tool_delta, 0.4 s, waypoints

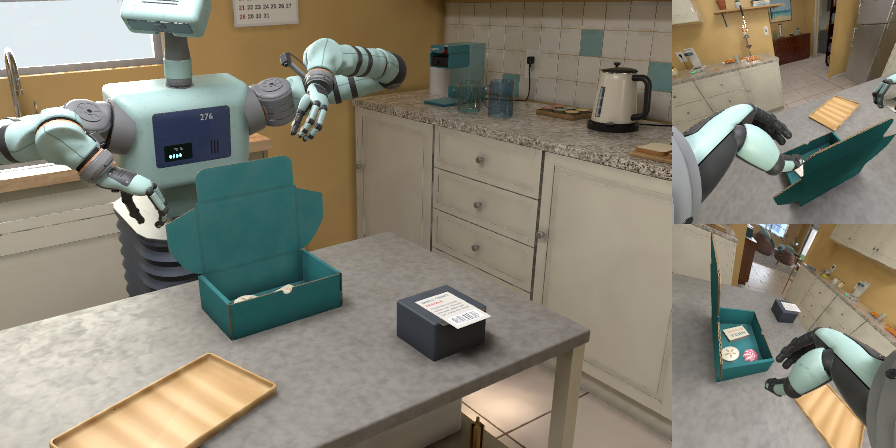R -343 370 1068, 11 95 30, 96 -3 -27, 26, tips 13 20 105, 18 58 105, 3 59 105. L -84 270 1297, -52 80 -30, -50 0 86, 26, tips 13 -20 104, 18 -58 105, 3 -58 105. Base. Camera 605, -1 34 94, 100 3 0

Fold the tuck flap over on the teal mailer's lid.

R550480518480520549499t500500500m500500500 L549499559501502497500t500500500i500500500 B500500500
